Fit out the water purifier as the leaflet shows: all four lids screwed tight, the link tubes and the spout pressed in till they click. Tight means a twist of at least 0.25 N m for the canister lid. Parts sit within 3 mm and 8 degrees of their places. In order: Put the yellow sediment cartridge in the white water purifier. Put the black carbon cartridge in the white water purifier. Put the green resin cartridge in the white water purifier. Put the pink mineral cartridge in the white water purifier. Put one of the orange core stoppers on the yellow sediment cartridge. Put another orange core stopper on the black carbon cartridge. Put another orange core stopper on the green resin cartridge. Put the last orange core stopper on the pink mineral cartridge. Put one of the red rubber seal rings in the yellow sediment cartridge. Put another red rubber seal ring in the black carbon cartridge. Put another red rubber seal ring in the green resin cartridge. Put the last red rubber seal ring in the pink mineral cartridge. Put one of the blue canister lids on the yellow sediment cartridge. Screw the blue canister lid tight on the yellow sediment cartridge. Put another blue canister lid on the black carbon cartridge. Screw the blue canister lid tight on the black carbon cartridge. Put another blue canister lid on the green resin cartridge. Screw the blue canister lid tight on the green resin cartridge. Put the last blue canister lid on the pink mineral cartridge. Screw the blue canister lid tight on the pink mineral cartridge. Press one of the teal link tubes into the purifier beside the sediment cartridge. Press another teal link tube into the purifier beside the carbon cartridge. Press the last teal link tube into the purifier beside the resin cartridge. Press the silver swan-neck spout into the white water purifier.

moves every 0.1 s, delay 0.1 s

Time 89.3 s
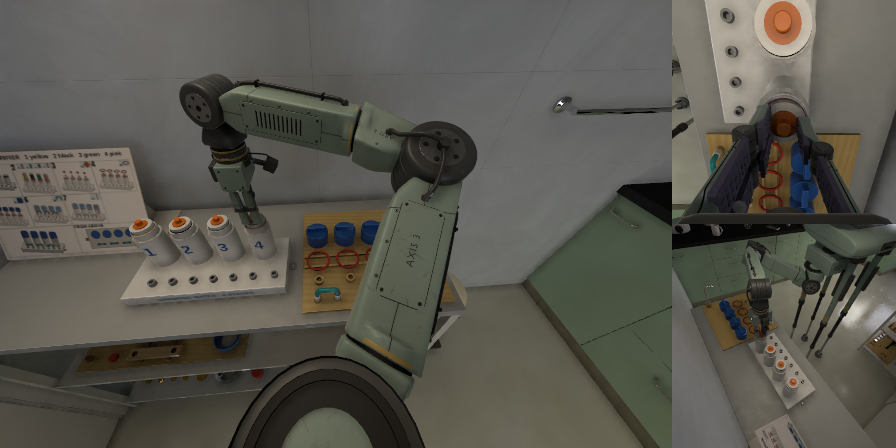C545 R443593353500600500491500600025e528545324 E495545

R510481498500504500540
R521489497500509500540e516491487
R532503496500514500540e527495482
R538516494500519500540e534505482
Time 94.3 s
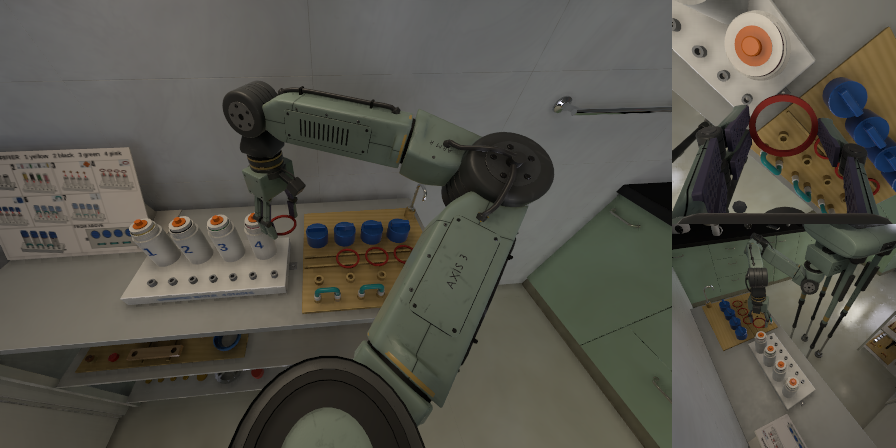C545 R459592347500600500558500581066e543544315 E495545

R448483500500496500500e454491520
R446487500501496501500e452491517
R446489500501496501500e451492514
R447490500501496500500e450493511
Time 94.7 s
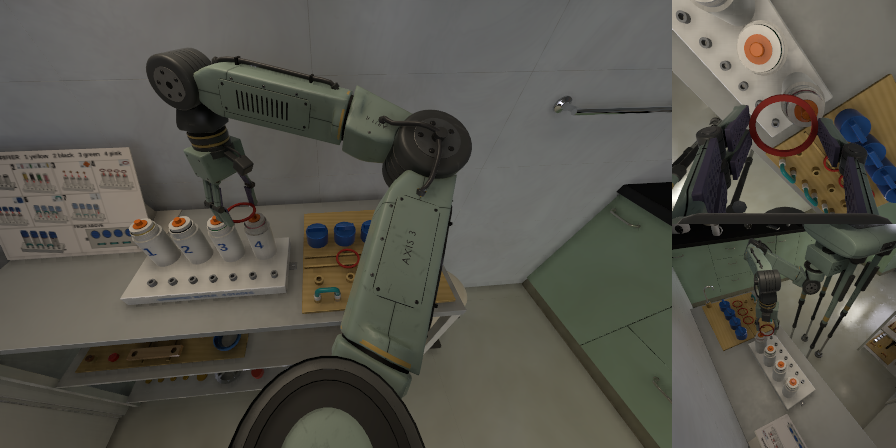C545 R437583347500600499553500585066e522541325 E495545

R446490500501496501500e448495509
R444490500501497501500e446496506
R446490500500497501500e446497502
R446490500500496501500e445498498
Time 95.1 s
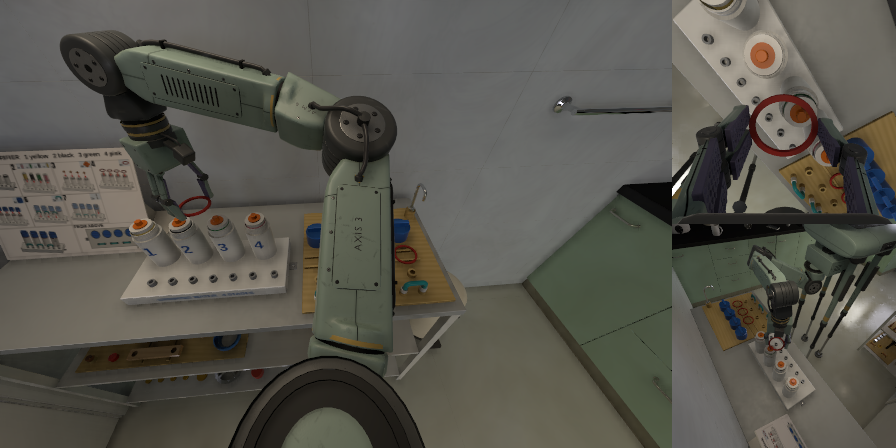C545 R413578347501600500548500588066e498538329 E495545

R446491501501497501500e444500495
R447492501501497501500e444502491
R451496501e447504488
R460504500501498500500e458507489
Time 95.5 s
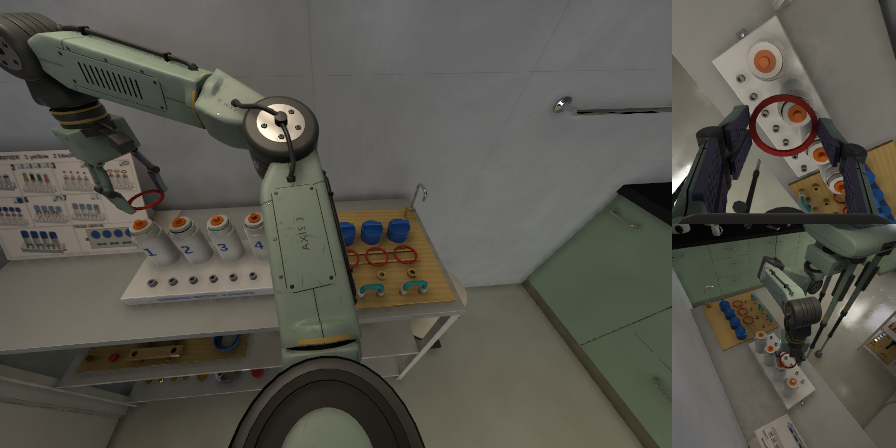C545 R392574347500600499544501590066e473538326 E495545

R470511501
R485515501
R496514501501500501500
R501509501
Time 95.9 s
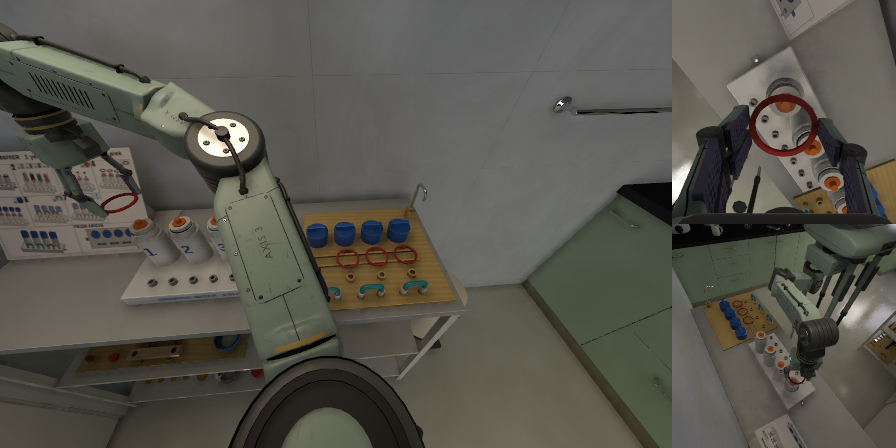C545 R376577347501600499542500591066e459541323 E495545

R500504501
hold
hold
hold
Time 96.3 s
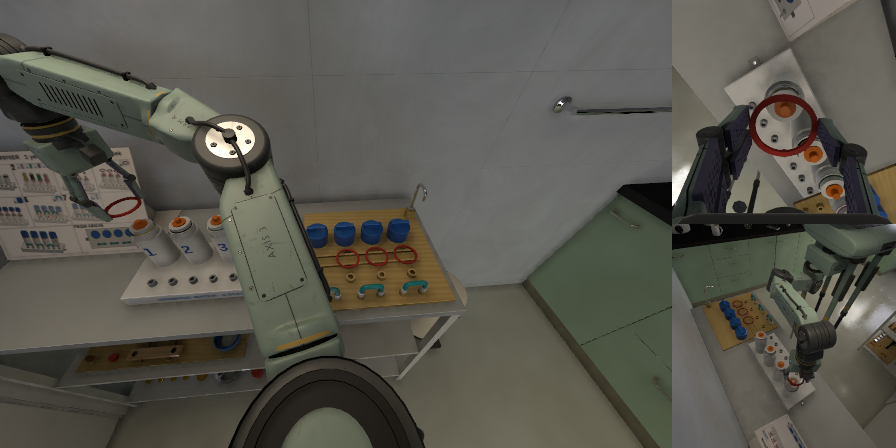C545 R376579347500600500542500591066e460542324 E495545

R501506500
R501513500
R500521501
R500525501e506508506
